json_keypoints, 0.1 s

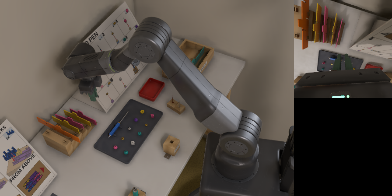R 634 -167 911, -1 0 -100, 2 -100 0, 11. Base. Camera 143 755 2069, 18 -62 -76, -98 -21 -6
{"arm": {"points": [634.7, -167.3, 1030.6, 633.5, -152.1, 910.5, 634.0, -182.8, 910.6]}, "base": [0.0, 0.0, 0.000]}

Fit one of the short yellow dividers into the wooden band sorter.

{"arm": {"points": [671.5, -129.5, 1030.7, 673.1, -114.6, 910.7, 669.7, -145.1, 910.8]}, "base": [0.1, 0.1, 0.000]}
